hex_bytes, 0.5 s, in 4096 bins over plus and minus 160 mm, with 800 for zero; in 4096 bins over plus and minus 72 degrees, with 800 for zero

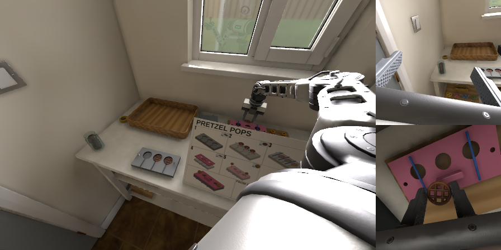R 356 470 572, 5 99 10, 88 0 -47, 38. L -518 151 -91, 6 7 100, 93 35 -8, 110. Base. Head -36 42. Camera 575, 0 67 74, 100 0 0

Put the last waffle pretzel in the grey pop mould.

4C83126C08017837B4AB3800800800800800800000800800800800800
